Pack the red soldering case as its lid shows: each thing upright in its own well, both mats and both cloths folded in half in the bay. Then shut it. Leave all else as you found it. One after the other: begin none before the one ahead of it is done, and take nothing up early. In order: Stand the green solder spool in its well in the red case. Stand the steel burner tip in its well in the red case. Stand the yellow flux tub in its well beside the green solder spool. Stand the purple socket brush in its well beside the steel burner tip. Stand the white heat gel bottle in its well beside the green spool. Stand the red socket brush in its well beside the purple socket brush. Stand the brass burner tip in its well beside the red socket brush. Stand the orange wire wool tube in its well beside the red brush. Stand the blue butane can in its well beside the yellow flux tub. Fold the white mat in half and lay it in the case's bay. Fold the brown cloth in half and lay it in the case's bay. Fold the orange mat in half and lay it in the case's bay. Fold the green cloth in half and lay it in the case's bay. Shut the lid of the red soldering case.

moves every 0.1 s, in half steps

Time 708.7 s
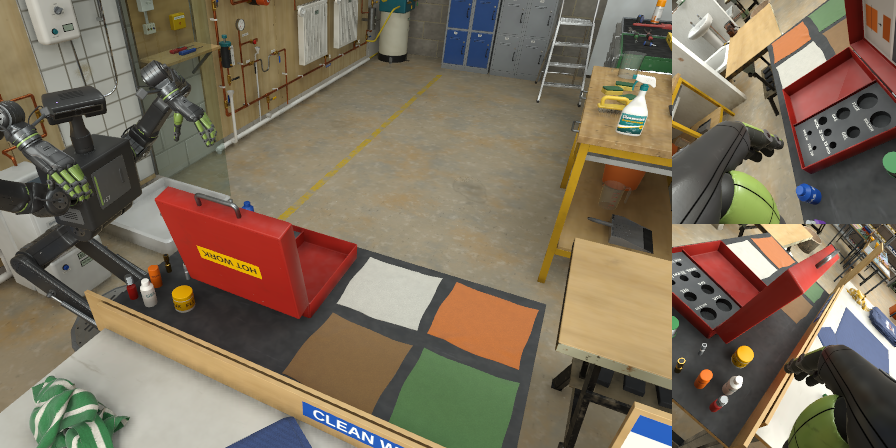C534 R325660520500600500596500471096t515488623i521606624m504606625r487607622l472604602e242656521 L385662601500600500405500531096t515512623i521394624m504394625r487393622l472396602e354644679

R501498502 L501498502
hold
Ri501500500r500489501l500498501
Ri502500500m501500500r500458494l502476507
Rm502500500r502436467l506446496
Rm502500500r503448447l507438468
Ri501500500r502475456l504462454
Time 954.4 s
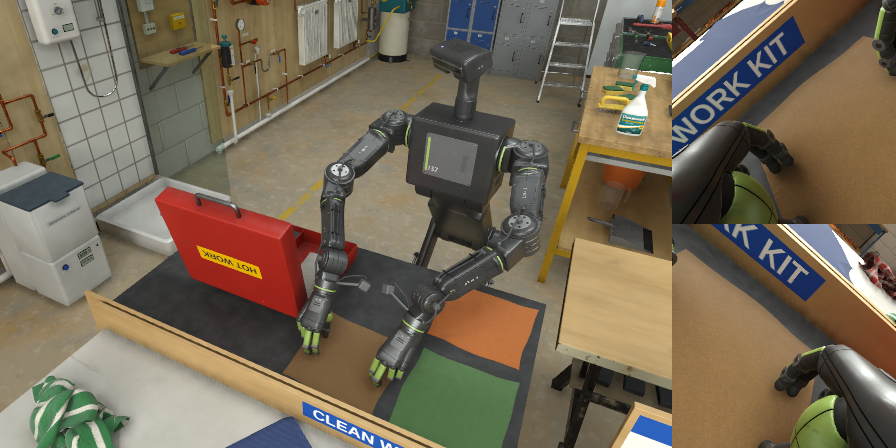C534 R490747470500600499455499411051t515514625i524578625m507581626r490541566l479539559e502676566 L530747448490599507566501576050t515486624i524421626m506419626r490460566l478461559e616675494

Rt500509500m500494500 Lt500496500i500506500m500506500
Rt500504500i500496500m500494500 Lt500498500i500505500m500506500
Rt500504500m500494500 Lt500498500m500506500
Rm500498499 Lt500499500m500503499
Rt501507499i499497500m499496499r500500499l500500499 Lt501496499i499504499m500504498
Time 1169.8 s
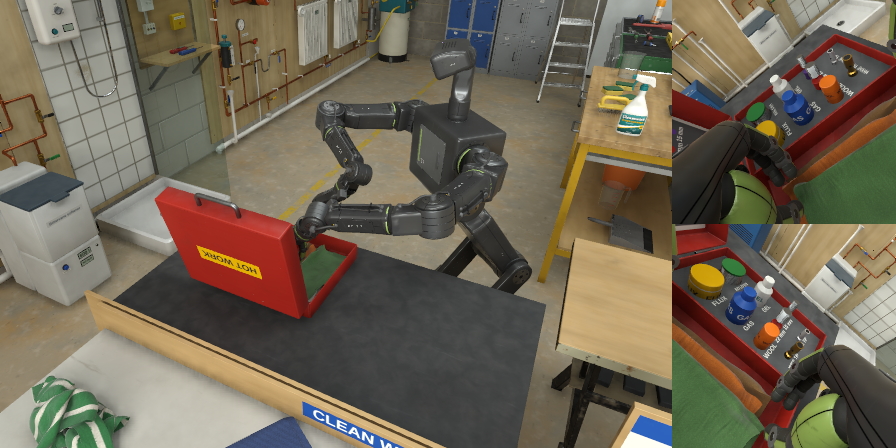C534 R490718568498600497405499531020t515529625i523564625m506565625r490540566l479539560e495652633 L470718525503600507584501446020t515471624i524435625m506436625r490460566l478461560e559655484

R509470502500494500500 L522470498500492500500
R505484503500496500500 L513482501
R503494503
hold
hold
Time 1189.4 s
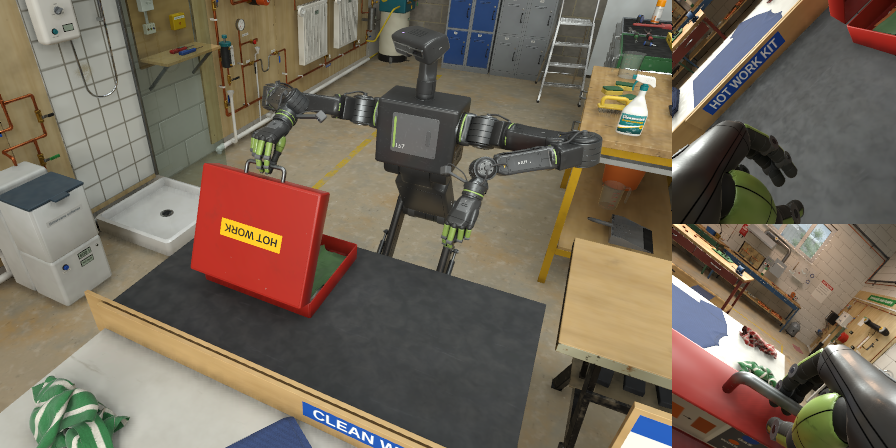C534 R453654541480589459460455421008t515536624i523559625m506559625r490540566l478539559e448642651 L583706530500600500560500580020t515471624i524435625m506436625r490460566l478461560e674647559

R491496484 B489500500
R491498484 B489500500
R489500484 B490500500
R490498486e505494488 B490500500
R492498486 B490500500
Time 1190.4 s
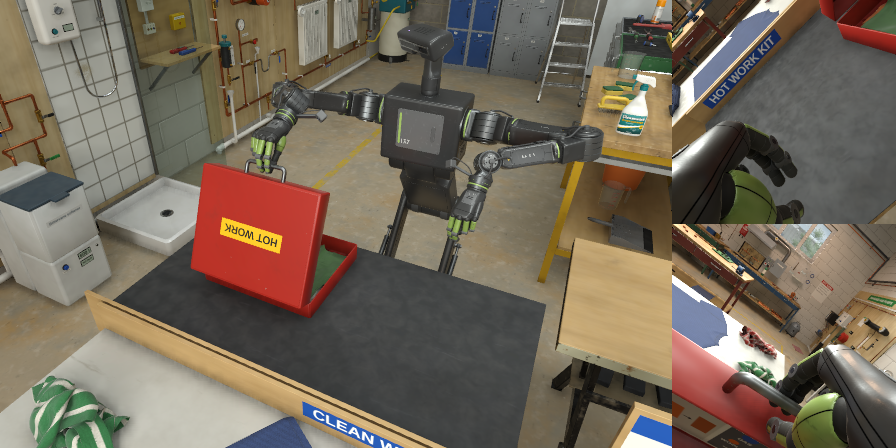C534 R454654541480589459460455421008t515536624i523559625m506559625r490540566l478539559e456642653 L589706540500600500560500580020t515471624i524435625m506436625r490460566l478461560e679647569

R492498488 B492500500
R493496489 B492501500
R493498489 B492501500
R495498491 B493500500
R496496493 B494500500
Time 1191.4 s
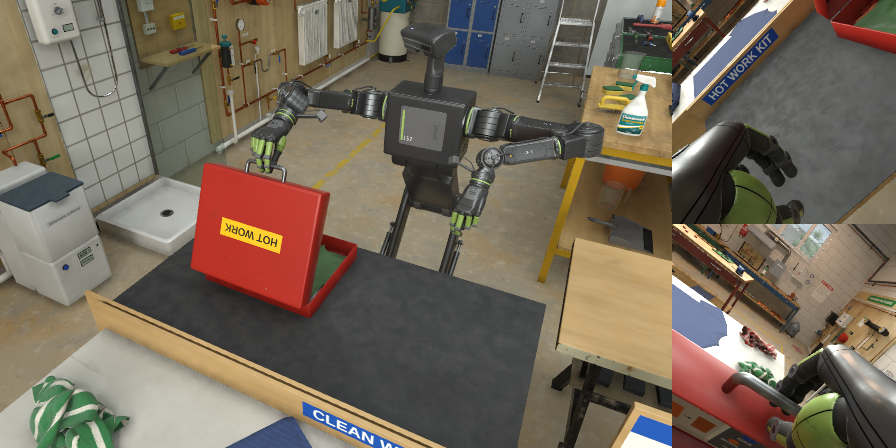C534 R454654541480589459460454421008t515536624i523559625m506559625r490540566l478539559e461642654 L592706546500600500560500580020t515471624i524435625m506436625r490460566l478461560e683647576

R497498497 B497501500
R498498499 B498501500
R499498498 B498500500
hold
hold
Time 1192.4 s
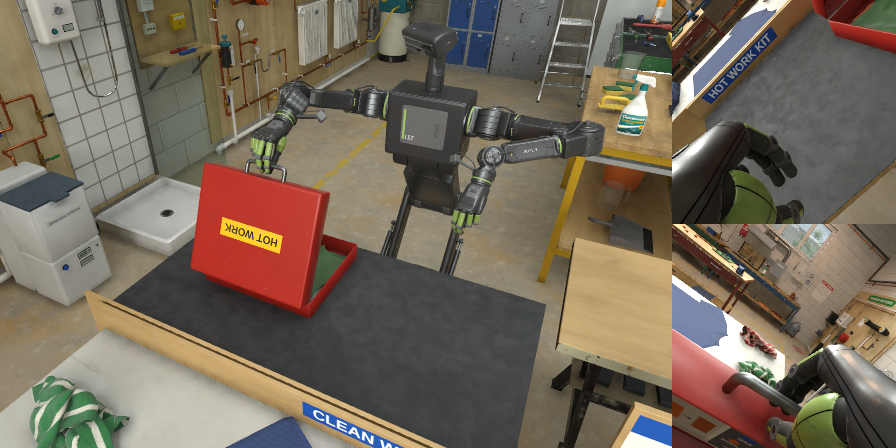C534 R453654541480589459460454421008t515536624i523559625m506559625r490540566l478539559e464642655 L594706549500600500560500580020t515471624i524435625m506436625r490460566l478461560e685647579

R489496484 B488501500
R489498482 B487501500
R488498478e514494474 B486501500
R487498476 B485500500
R485496477 B485500500
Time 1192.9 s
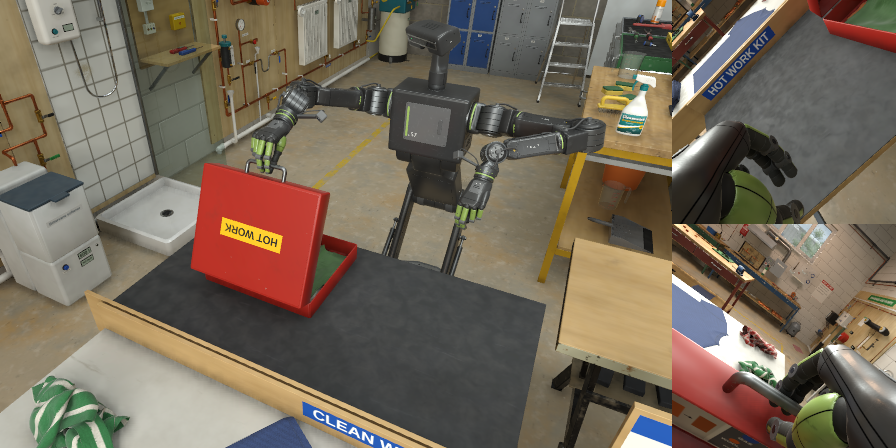C534 R454654541480589459460455420008t515536624i523559625m506559625r490540566l478539559e470641655 L597706555499600500560500580020t515471624i524435625m506436625r490460566l478461560e688647585

R486498479 B486500501
R486498479 B486501501
R488498480 B487501500
R492498486 B489500500
R492498488 B491500500
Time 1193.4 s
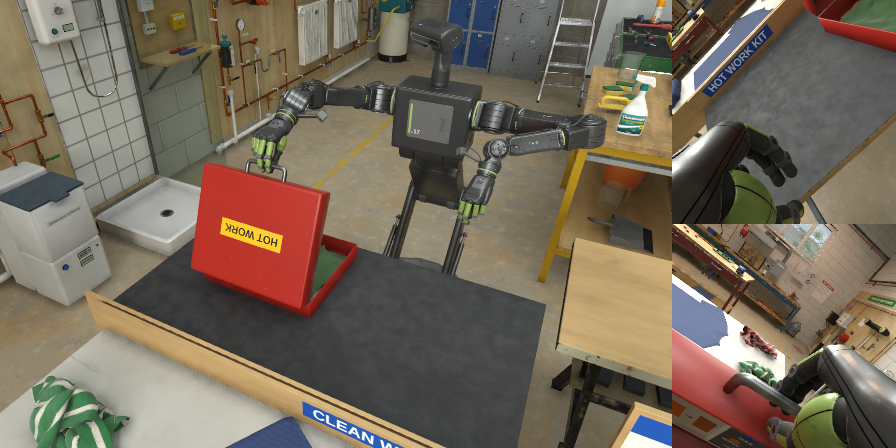C534 R454654541480589459460455420008t515536624i523559625m506559625r490540566l478539559e478642655 L601706562499600500560500580020t515471624i524435625m506436625r490460566l478461560e692647591

R492500492 B494500500
R495498495 B496500500
hold
R501498502
hold
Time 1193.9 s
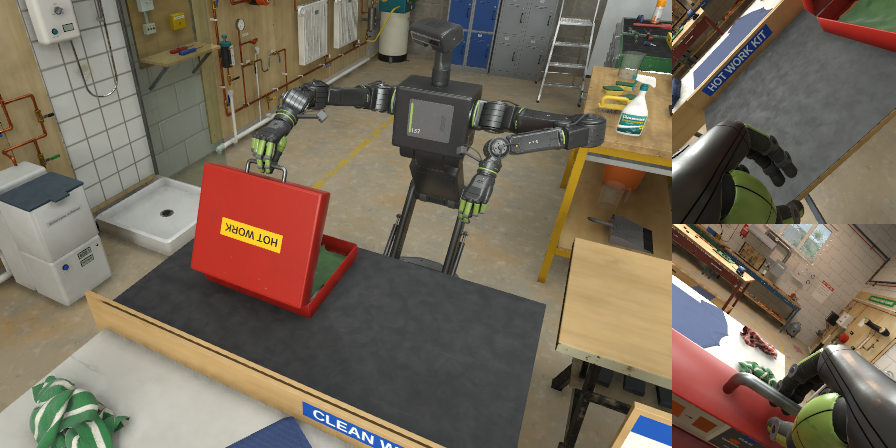C534 R454654541480589459460454420008t515536624i523559625m506559625r490540566l478539559e480642655 L602706563500600500560500580020t515471624i524435625m506436625r490460566l478461560e693647593

hold
hold
R502502514498500501500
R507506525497502503500
R507508527497502503500
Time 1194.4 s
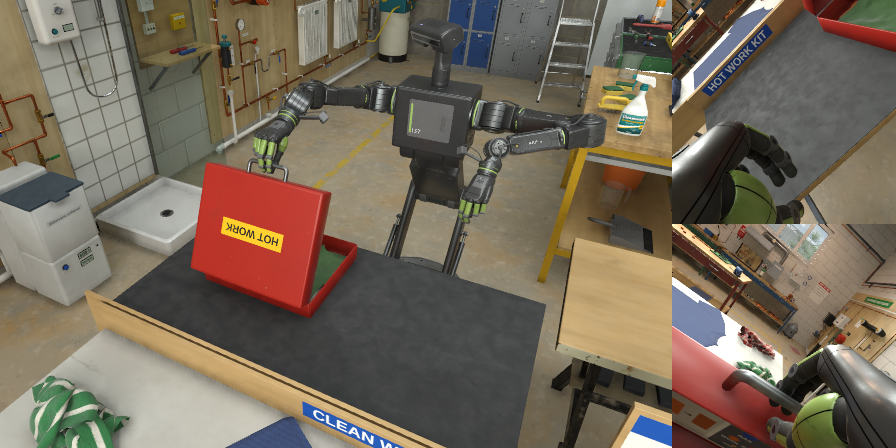C534 R455655544478588458460453422008t515536624i523559625m506559625r490540566l478539559e477643658 L602706563499600500560500580020t515471624i524435625m506436625r490460566l478461560e693647593

R509508525496500501500
R511510524496500501500
R513510525496500501500
R516512529494500502500
R517514531495500504500
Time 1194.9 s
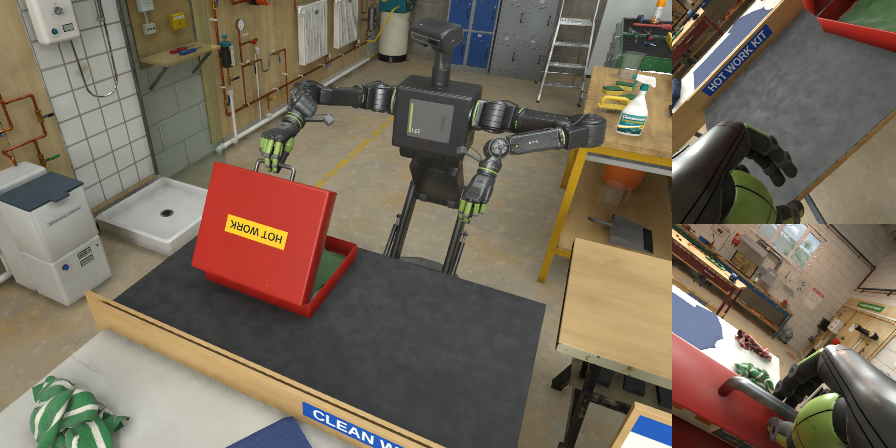C534 R458658550477586454460449424008t515536624i523559625m506559625r490540566l478539559e472645666 L602706563499600500560500580020t515471624i524435625m506436625r490460566l478461560e693647593

R516518535495498504500
R516518537495498504500
R518520537494500502500e485510535
R518524537494500502500
R518524537495500504500
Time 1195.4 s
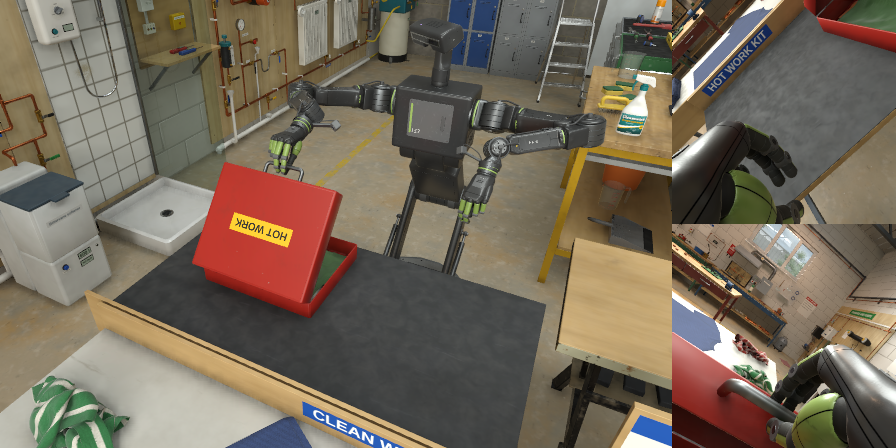C534 R462665560474582449463443427009t515535624i523559625m506559625r490540566l478539559e467649676 L602706563500600500560500580020t515471624i524435625m506436625r490460566l478461560e693647593

R518526537495500504500
R518526535495500504500
R518528535495500504500
R517530533494500502500
R517530533492500502500
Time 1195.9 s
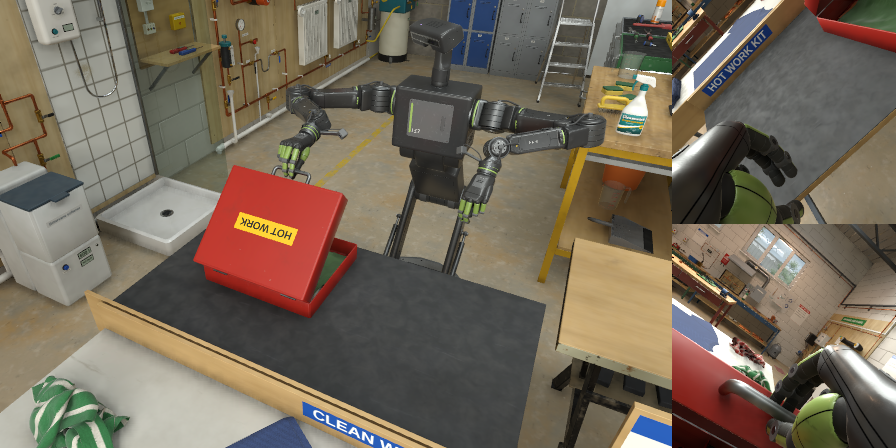C534 R467673569472578444464438431009t515534624i523559625m506559625r490540566l478539559e464656685 L602706563500600500560500580020t515471624i524435625m506436625r490460566l478461560e693647593

R517530533493500504500t500502500
R517532531495500504500
R514532529495500504500
R514534529495500504500
R514534527495500504500t500503499e499516519
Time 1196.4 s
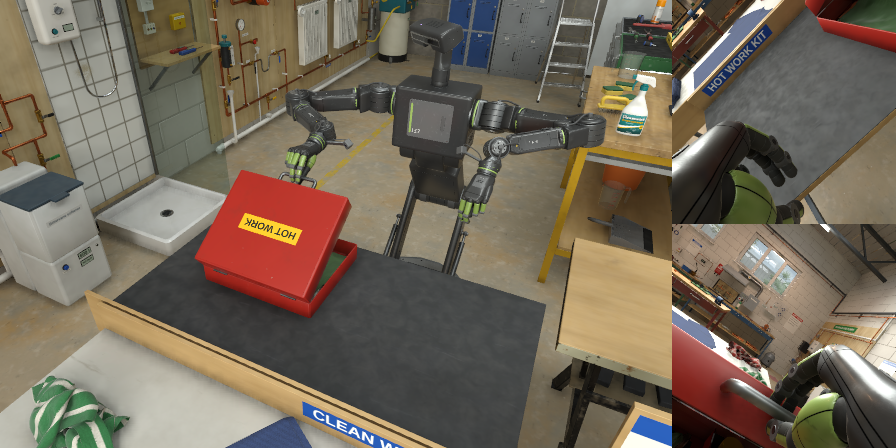C534 R471683577469574440466432434010t515534625i523559625m506559625r490540566l478539559e463662692 L602706563500600500560500580020t515471624i524435625m506436625r490460566l478461560e693647593

R514536527494500502500e499512519
R513536525492500502500
R513538525493500504500
R513538524495500504500
R513540524495500504500
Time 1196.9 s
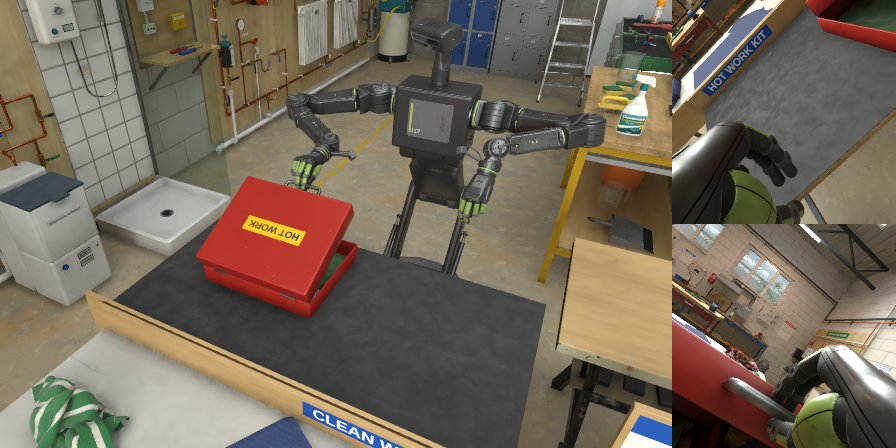C534 R474693582467569436468428438009t515535624i523559625m506559625r490540566l478539559e463668697 L602706563500600500560500580020t515471624i524435625m506436625r490460566l478461560e693647593

R512540522495500504500
R510540522495500504500t500503499
R510540520493500504500
R511542518493500504500
R509540516495500504500
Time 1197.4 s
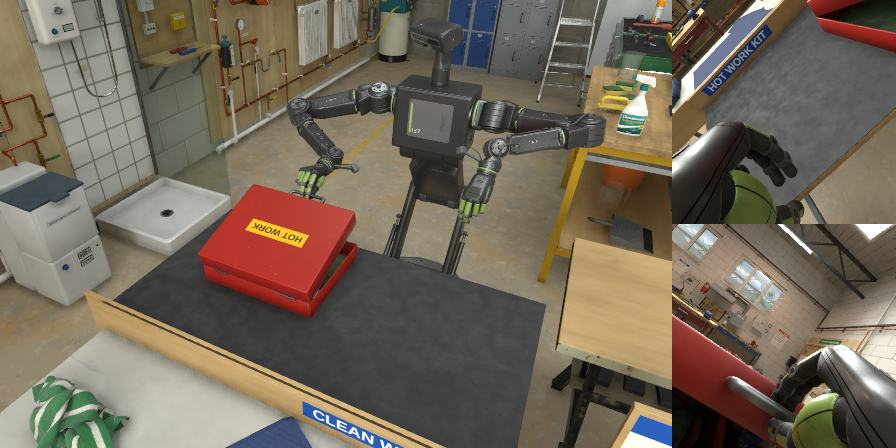C534 R477704587465564432471423443008t515535624i523559625m506559625r490540566l478539559e464675700 L602706563500600500560500580020t515471624i524435625m506436625r490460566l478461560e693647593

R509538516495500504500t501503500
R508538514494500502500e503514497
R506536513494500502500
R505530509495500504500t501503499
R505530509497500503500
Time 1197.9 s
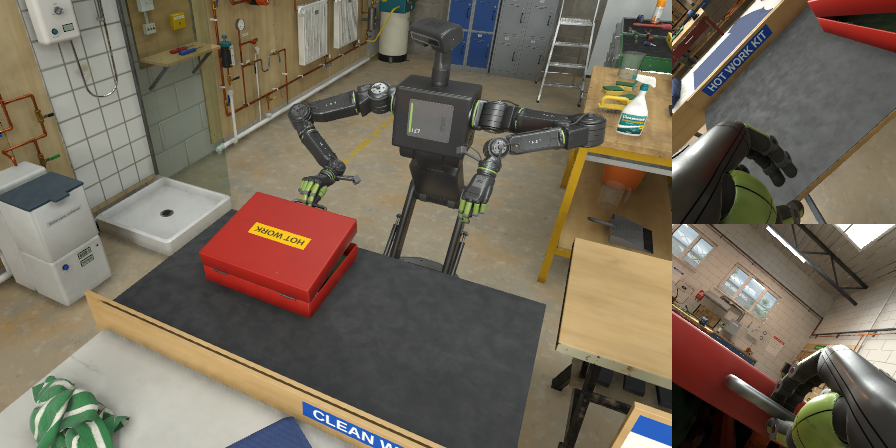C534 R478716590463559428473419448008t515535625i523559625m506559625r490540566l478539559e465679700 L602706563500600500560500580020t515471624i524435625m506436625r490460566l478461560e693647593

R504526507497500503500
R504522505496500501500
R504520505496500501500
R504516505
R504512505499500502500
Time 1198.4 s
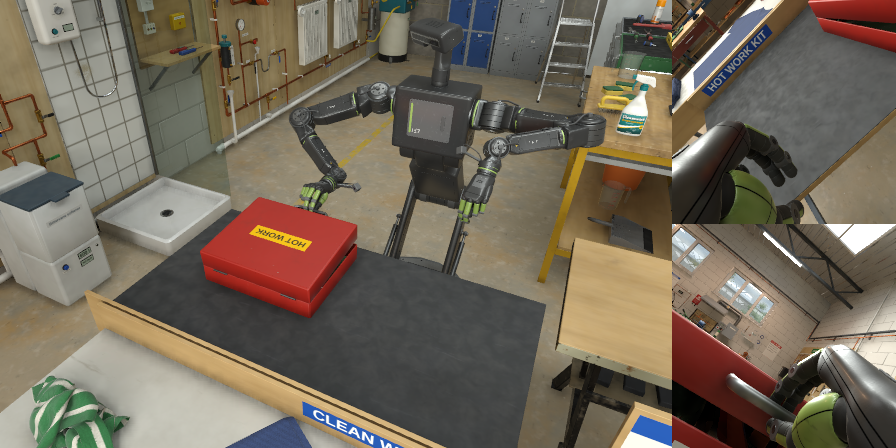C534 R479722591463556426474417450009t515535625i523559625m506559625r490540566l478539559e467684699 L602706563500600500560500580020t515471624i524435625m506436625r490460566l478461560e693647593

R503510503
R503506503
hold
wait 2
R501500502498500501500
R501506504t500504499
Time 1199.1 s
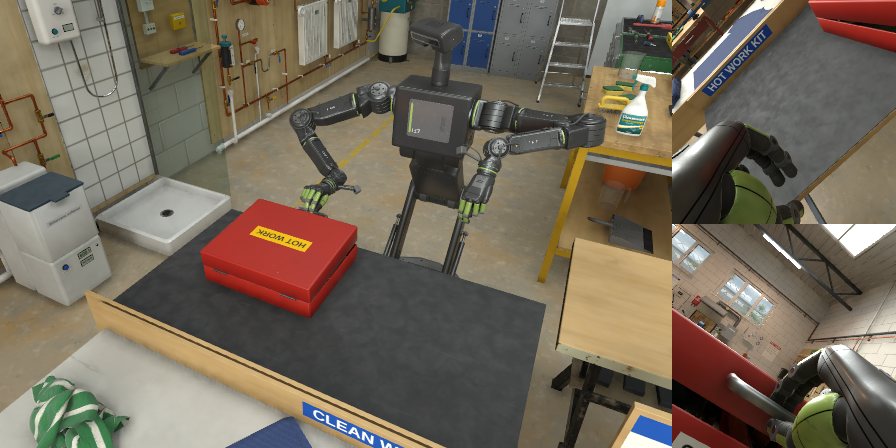C534 R479723592462556426475417450009t515535625i523559625m506559625r490540566l478539559e467685699 L602706563500600500560500580020t515471624i524435625m506436625r490460566l478461560e693647593

R501510504498500501500
R501510504
R503512503498500501500
R503512503
R501512504498500501500
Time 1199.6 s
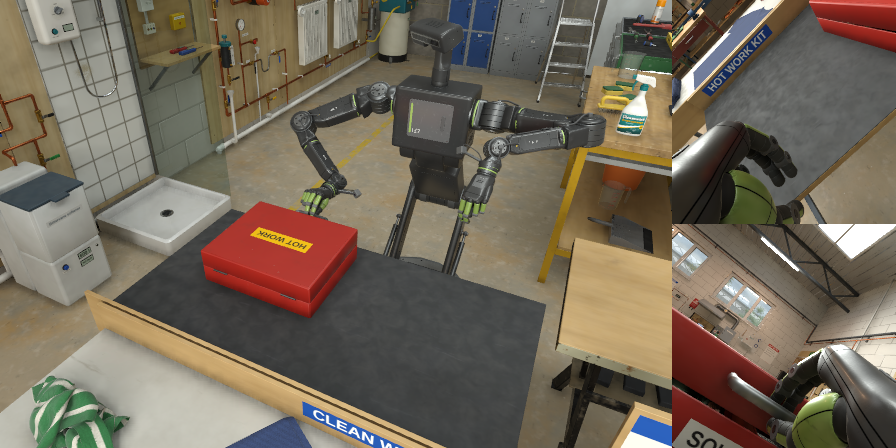C534 R479727592462554425475416452008t515535624i523559625m506559625r490540566l478539559e468687699 L602706563500600500560500580020t515471624i524435625m506436625r490460566l478461560e693647593

R501510504498500501500
R503510503
R501508504498500501500
R501508502t500500499
R501506502t500498500
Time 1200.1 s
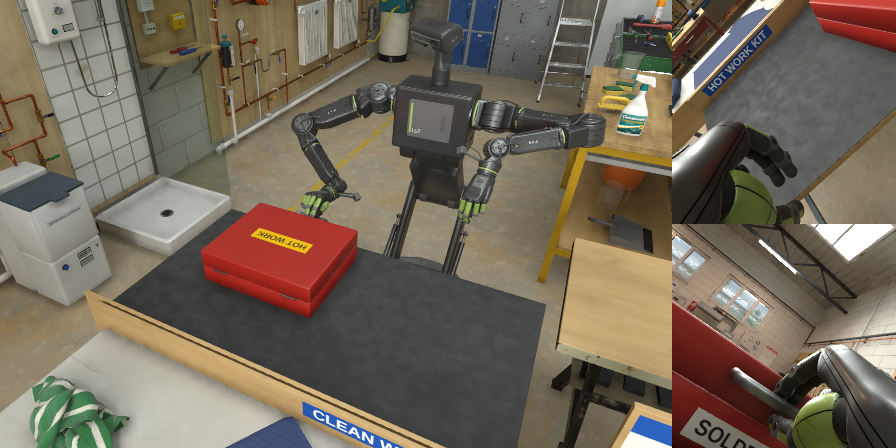C534 R479730592462552424476415454005t515539623i523559625m506559625r490540566l478539559e469689698 L602706563500600500560500580020t515471624i524435625m506436625r490460566l478461560e693647593

Rt500497501
R501500502
hold
hold
R501496502t500494500i500506500m500506500
R501494502t500489500i500511500m500511500
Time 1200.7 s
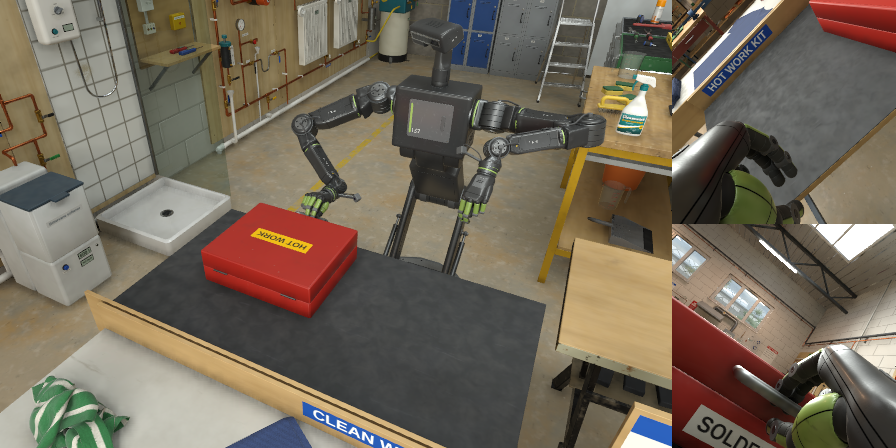C534 R479731592462553424476415453014t515533624i523561625m506562625r490540566l478539559e469689698 L602706563500600500560500580020t515471624i524435625m506436625r490460566l478461560e693647593

R501492502
R501492502
R501492502e498494494
hold
hold
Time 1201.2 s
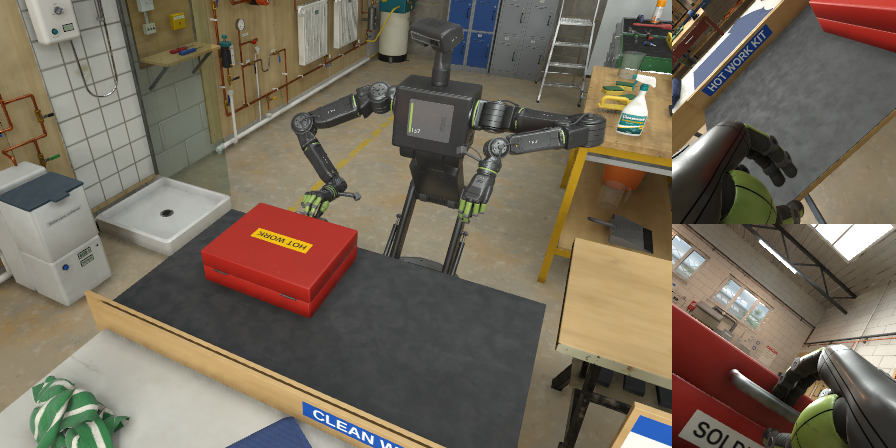C534 R479730593462552424476415454030t515525624i523569625m506569625r490540566l478539559e468688698 L602706563500600500560500580020t515471624i524435625m506436625r490460566l478461560e693647593

hold
R504494507
R508488514i501500501
R510484522
R513482525
R515478531
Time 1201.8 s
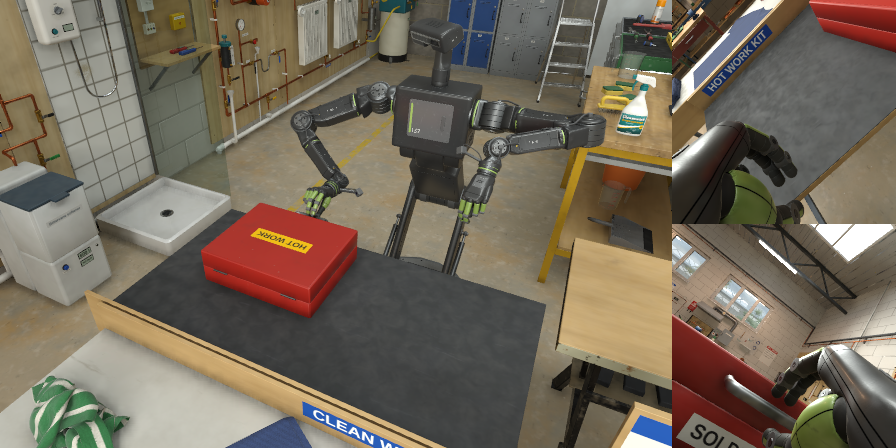C534 R481727597462553424476415453030t515525624i524569626m506570625r490540566l478539559e468687701 L602706563500600500560500580020t515471624i524435625m506436625r490460566l478461560e693647593

R516478535504500499500i499500499
R516482537511500495500
R514486536514500492500
R509488533516500491500
R506492529518500491500
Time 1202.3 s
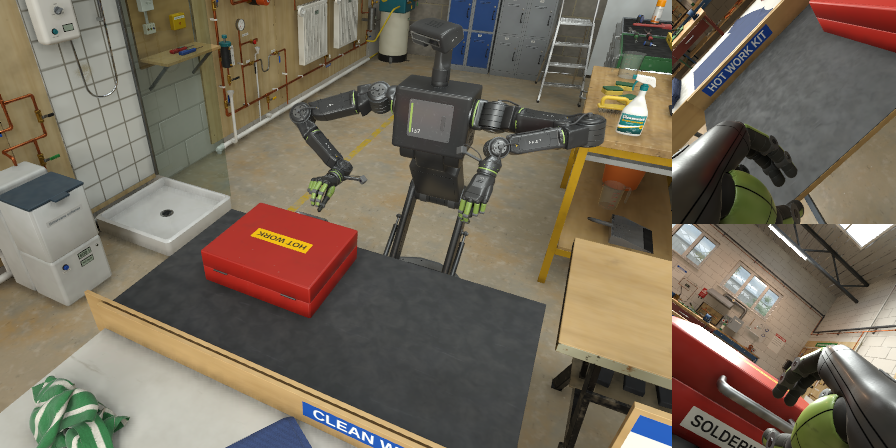C534 R485723605464560429472420446030t515525624i523569625m506570625r490540566l478539559e466681709 L602706563500600500560500580020t515471624i524435625m506436625r490460566l478461560e693647593

R508492529520500490500
R508494529520500490500
R508494529518500491500
R508492529518500491500
R505492528518500491500
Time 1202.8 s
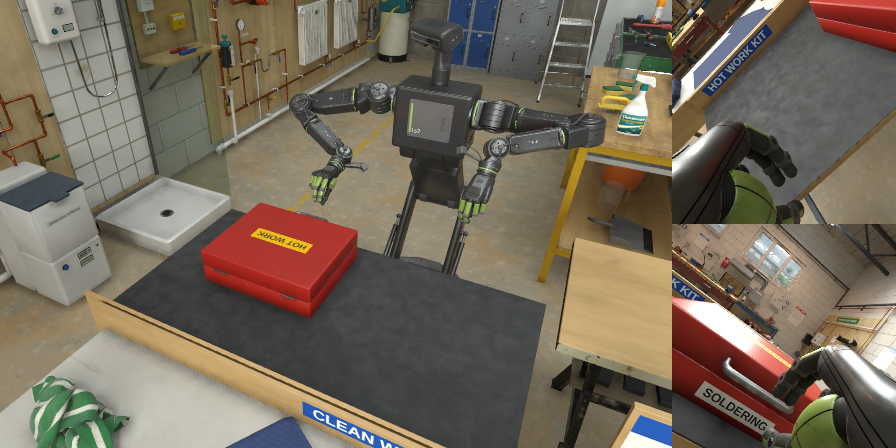C534 R487723613470575442466434433030t515525624i523569625m506570625r490540566l478539559e466674716 L602706563500600500560500580020t515471624i524435625m506436625r490460566l478461560e692647593

R505494526516500491500
R506496523514500492500
R505494519512500492500
R505494517511500495500
R504496514507500496500
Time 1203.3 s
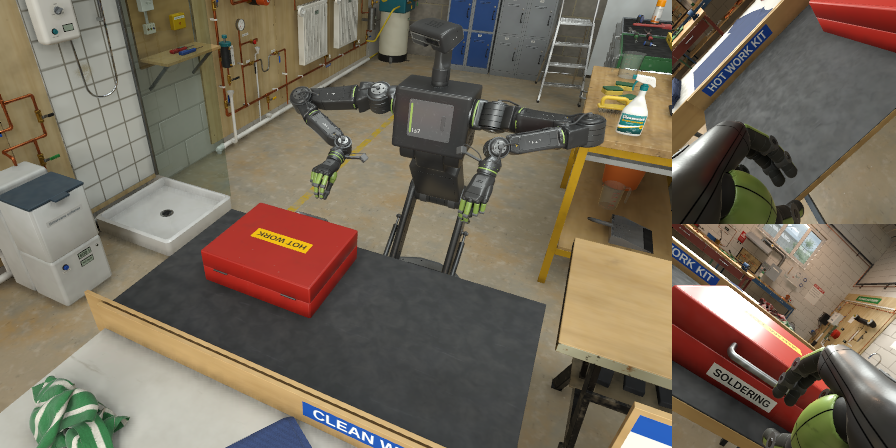C534 R489722620476585454461448424030t515525624i523569625m506570625r490540566l478539559e466670721 L602706563500600500560500580020t515471624i524435625m506436625r490460566l478461560e692647593

R502498508
R501498504502500499500
hold
hold
B499500500
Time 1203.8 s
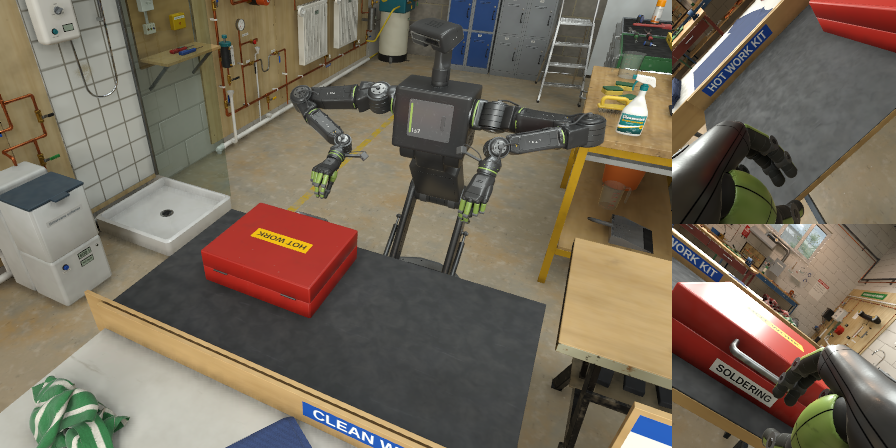C534 R489722621477587456460450423030t515525624i523569625m506570625r490540566l478539559e466669722 L602706563500600500560500580020t515471624i524435625m506436625r490460566l478461560e692647593

B490500500
B476500500
B463500500
B458500500
B462500500
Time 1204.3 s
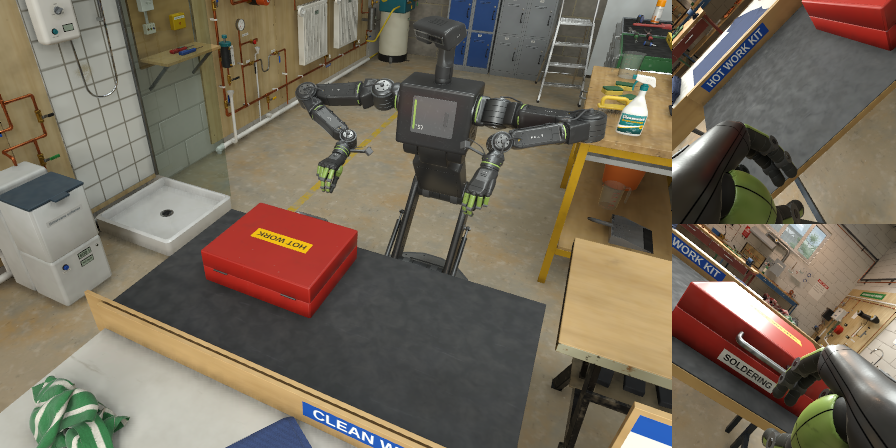C534 R495721634477587455461450423030t515525624i523569625m506570625r490540566l478539559e473669735 L608705576499600500560500580020t515471624i524435625m506436625r490460566l478461560e699647606

B475500500
hold
hold
hold
hold
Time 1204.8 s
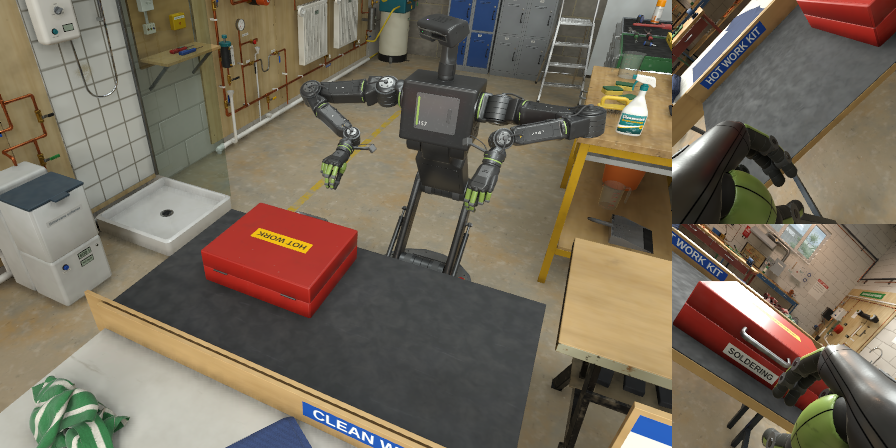C534 R497722638478587456460450423030t515525624i523569625m506570625r490540566l478539559e475669739 L610707580500600501560500580020t515471624i524435625m506436625r490460566l478461560e701646611

hold
hold
hold
hold
R499500496
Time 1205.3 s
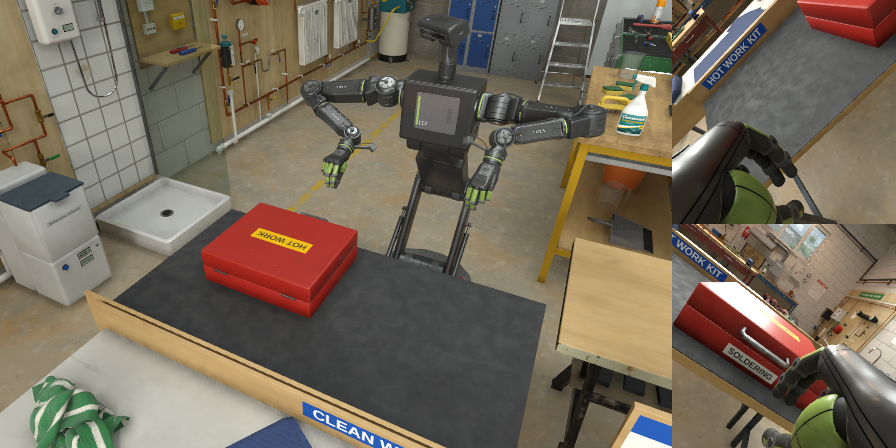C534 R498722640477587455460450423030t515525624i523569625m506570625r490540566l478539559e475669740 L611706582499600500560500580020t515471624i524435625m506436625r490460566l478461560e702647611

hold
hold
hold
hold
hold
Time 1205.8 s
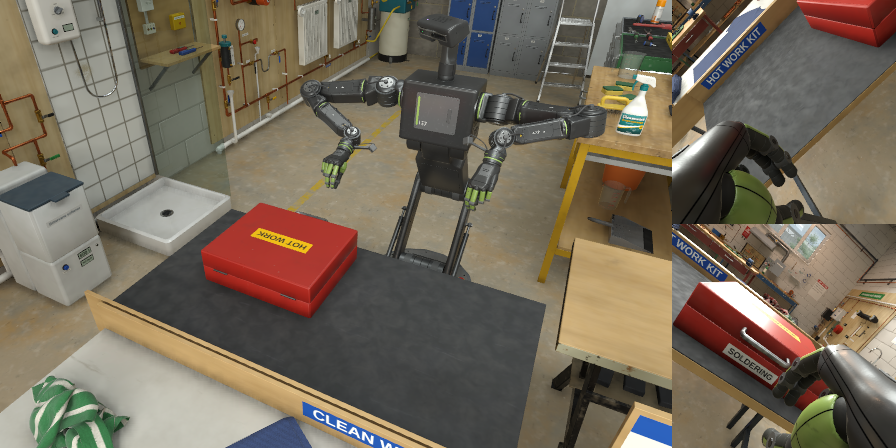C534 R498722639477587455460450423030t515525624i523569625m506570625r490540566l478539559e475669740 L611706581500600500560500580020t515471624i524435625m506436625r490460566l478461560e701647611

hold
R501498502
hold
hold
hold
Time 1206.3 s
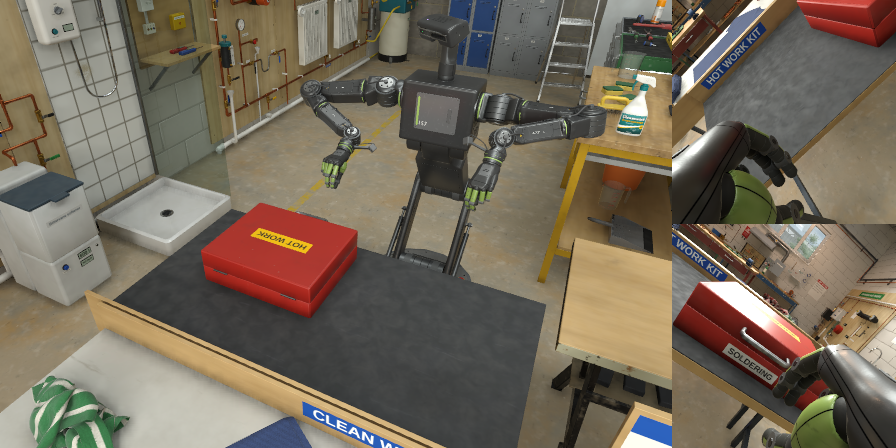C534 R498722639477587455460450423030t515525624i523569625m506570625r490540566l478539559e475669740 L611706581500600500560500580020t515471624i524435625m506436625r490460566l478461560e701647611

hold
hold
hold
hold
hold
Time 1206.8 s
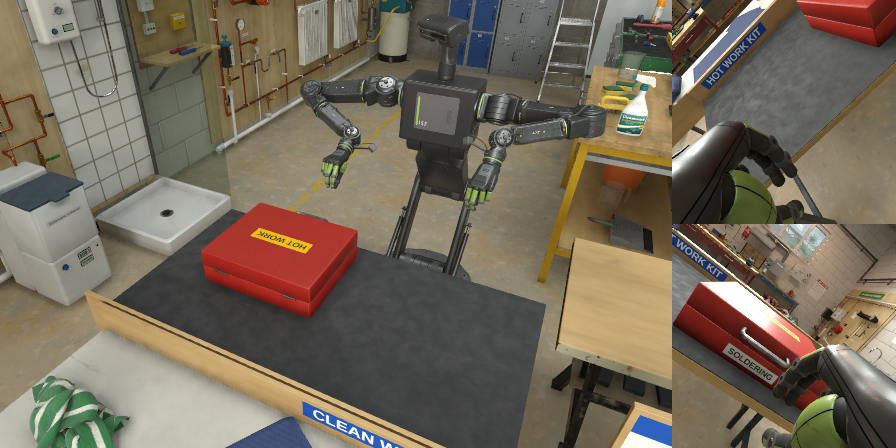C534 R498722639477587455460450423030t515525624i523569625m506570625r490540566l478539559e475669740 L611706581500600500560500580020t515471624i524435625m506436625r490460566l478461560e701647611

done
